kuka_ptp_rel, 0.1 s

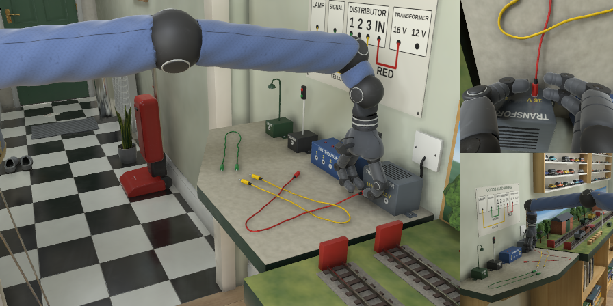R joints 98 9 -129 32 -72 34 12, 1085 -261 28, 4 0 -100, -24 97 -1, 23, tips 0 -23 158, 15 22 160, -15 22 160. Torso joints 707. Base. Camera 561 -1211 577, 18 91 -38, 98 -21 -2

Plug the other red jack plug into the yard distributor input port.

PTP_REL {A1 0.91, A2 1.14, A3 1.17, A4 2.32, A5 -0.36, A6 -1.33, A7 0.62}
GRIP(22.3)
